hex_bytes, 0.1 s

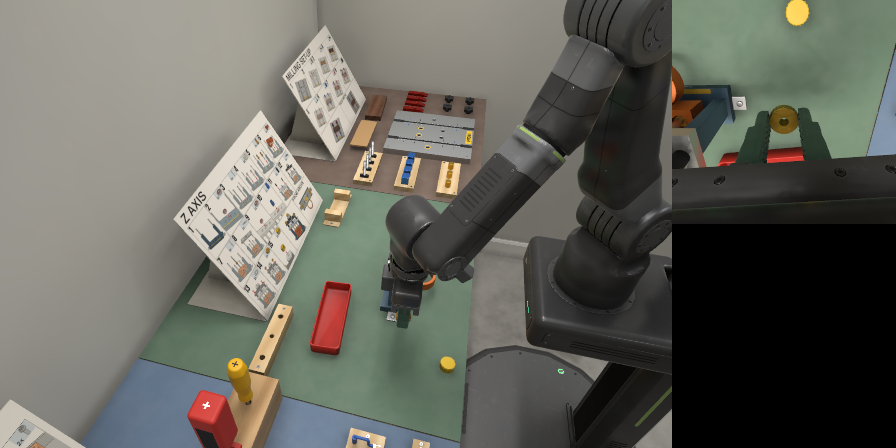R 111 695 513, 0 100 0, -20 0 -98, 27. Base. Camera 811, -1 67 74, 100 2 0

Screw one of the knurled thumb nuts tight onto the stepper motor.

7EA77A6F37FD7FE7B7FF3800800800
